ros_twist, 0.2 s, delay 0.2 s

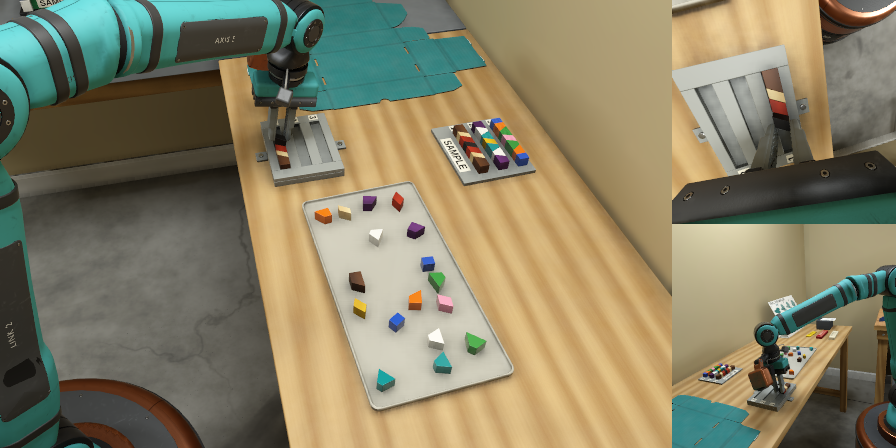R 671 218 46, -16 7 -99, -90 39 17, 18. Camera 215 -580 758, 41 55 -73, 80 -60 0

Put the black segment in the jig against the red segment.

twist: {linear: {x: 0.002, y: -0.006, z: -0.009}, angular: {x: -0.07, y: -0.14, z: 0.00}}
gripper: {position: 0.013}
